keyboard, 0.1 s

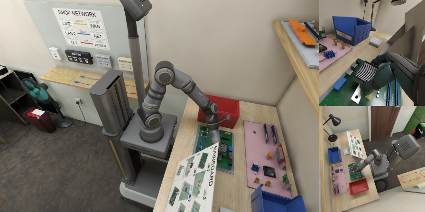R 304 765 464, 43 89 -14, -32 0 -95, 51, tips 13 7 105, 19 70 105, 5 70 105. Base. Camera 839, -2 69 72, 100 3 0

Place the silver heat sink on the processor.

> f2 x15
